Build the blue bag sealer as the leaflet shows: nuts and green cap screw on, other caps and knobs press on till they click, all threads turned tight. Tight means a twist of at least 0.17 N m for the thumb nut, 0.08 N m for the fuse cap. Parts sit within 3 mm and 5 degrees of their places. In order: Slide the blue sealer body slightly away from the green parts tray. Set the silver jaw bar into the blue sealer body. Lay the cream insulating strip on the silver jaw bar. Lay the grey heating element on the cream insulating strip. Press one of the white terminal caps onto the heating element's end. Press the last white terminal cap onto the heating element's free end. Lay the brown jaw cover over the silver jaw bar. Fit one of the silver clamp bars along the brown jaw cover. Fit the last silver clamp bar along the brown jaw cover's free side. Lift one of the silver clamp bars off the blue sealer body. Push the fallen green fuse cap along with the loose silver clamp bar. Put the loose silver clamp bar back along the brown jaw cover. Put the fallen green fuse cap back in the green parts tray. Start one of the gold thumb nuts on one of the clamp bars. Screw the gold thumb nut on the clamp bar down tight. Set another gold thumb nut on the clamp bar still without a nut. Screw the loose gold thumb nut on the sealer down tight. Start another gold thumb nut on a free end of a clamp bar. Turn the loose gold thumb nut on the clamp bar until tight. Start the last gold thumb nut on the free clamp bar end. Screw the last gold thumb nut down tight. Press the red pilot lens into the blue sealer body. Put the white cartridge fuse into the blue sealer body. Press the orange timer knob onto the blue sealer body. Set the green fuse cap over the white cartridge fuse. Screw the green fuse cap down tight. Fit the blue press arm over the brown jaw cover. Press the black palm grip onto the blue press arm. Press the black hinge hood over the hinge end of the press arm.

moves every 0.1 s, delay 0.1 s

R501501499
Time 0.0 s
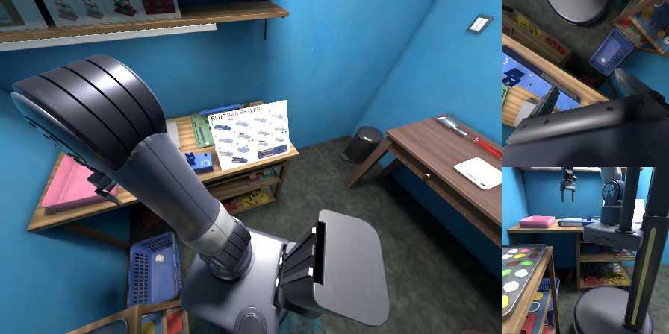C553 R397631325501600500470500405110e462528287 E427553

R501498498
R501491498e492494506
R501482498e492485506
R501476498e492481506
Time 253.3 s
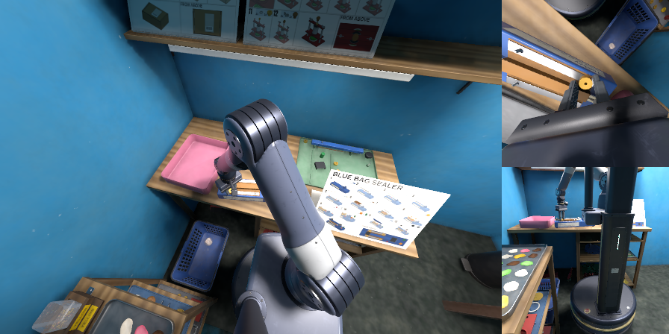C556 R477687341500600500438500422030e502555308 E514556

R501499500501440500500
R500499500501440500500
R501500499500440500500
R501499499500440499500
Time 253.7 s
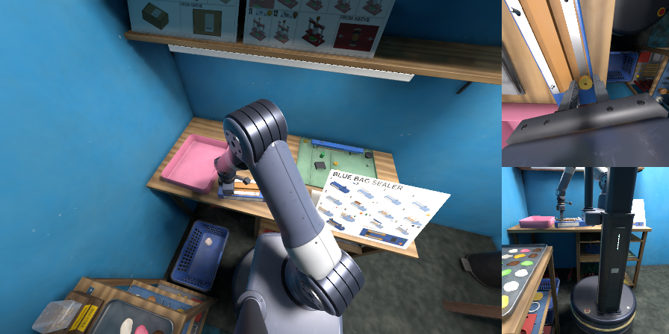C556 R477687341500600500521500402030e502554308 E514556

R501499500501439500500
R500499500501440500500
R501500499500440500500
R501500499500440500500
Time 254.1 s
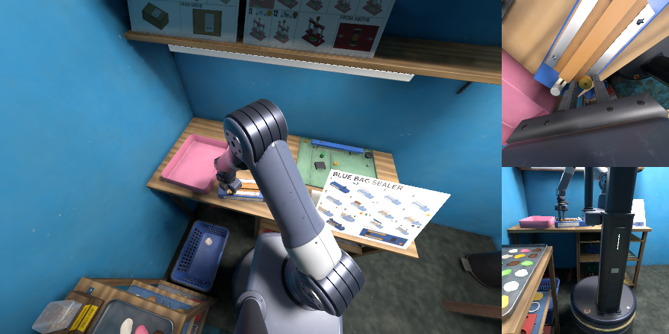C556 R477687341500600500590500456030e502554308 E514556

R501499499500440500500
R501499499501444500500
R500499500501465500500
R501500500500487500500
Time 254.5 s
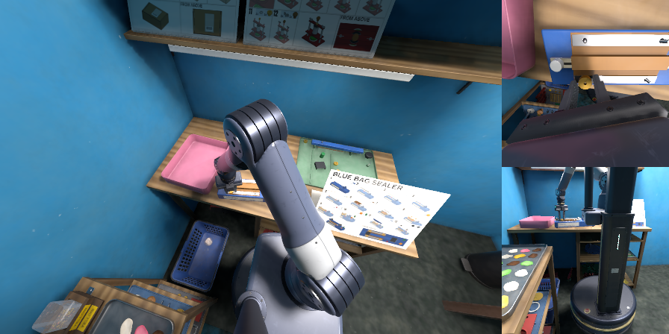C556 R477687341500600500593500537030e502554308 E514556

hold
R501499499
R500499499500504500470
R500499499500525500500
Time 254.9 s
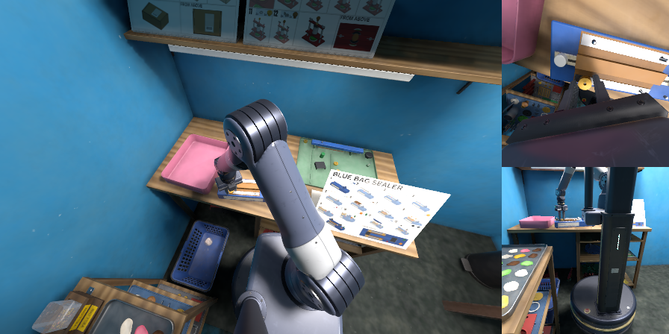C556 R477687341500600500591500541030e502554308 E514556

R501500500500548500500
R501500500500558500500
R501500500500560500500
R501499500500560500500
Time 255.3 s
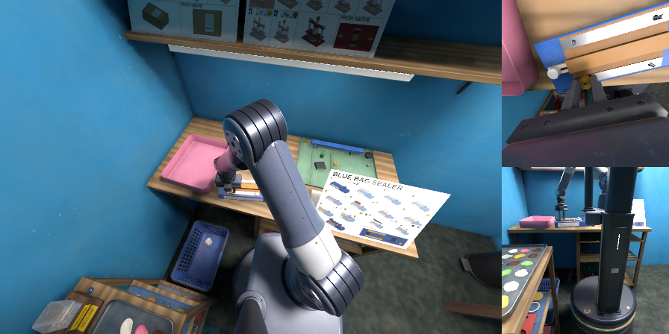C556 R477687341500600500599500484024e502555308 E514556

R501499500500560500500
R501499500500561500500
R501499500500561501500
R501499500500560501500
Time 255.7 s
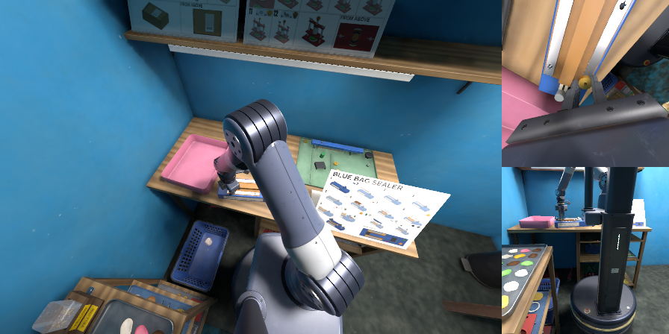C556 R477687341500600500539500408024e502554308 E514556

R501499500500560500500
R501499500500560500500
R501499500500560501500
R501499500500561501500
